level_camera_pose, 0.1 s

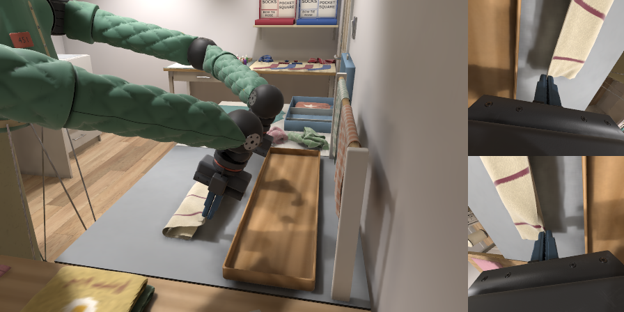R -61 432 730, -35 93 8, 90 36 -24, 2. L 8 429 957, -35 93 7, -91 -36 22, 2. Base. Camera 494, 0 38 93, 100 1 0
R485608432465593508590536476002 L502607489465593507409464522002 B500500500

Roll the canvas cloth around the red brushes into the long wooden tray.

R486612432461592509589540477000 L503612489461592508411461522000
